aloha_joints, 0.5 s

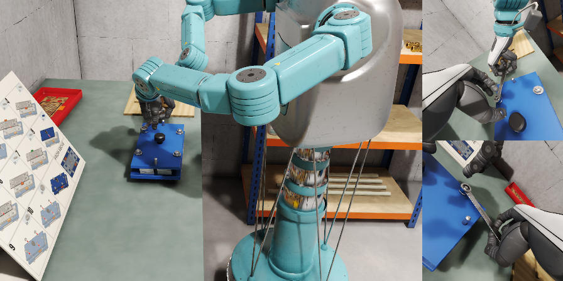R joints 89 20 -112 104 37 -73 103, 491 -50 40, 0 0 -100, 100 -3 0, 0, tips 18 41 106, 21 51 108, 7 45 62. L joints 80 40 -85 90 104 -46 -31, 509 85 110, -6 -15 -99, -33 94 -12, 38, tips 15 -20 125, 24 -73 126, 7 -74 126. Torso joints 316. Base. Camera 472 1142 635, -11 -87 -49, -99 10 5
[1.389, 0.692, -1.479, 1.563, 1.810, -0.811, -0.545, 0.40, 0.015, -0.020, 0.125, 0.024, -0.073, 0.126, 0.007, -0.074, 0.126, 1.549, 0.345, -1.950, 1.812, 0.645, -1.275, 1.802, 0.00, 0.018, 0.041, 0.106, 0.021, 0.051, 0.108, 0.007, 0.045, 0.062, 0.316, 0.000, 0.000, 0.000]

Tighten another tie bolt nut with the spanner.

[1.391, 0.617, -1.545, 1.719, 1.008, -0.830, 0.802, 0.39, 0.015, -0.021, 0.125, 0.024, -0.073, 0.125, 0.006, -0.073, 0.125, 1.549, 0.345, -1.950, 1.813, 0.645, -1.276, 1.801, 0.00, 0.019, 0.048, 0.102, 0.021, 0.044, 0.104, 0.007, 0.045, 0.063, 0.316, 0.000, 0.000, 0.000]
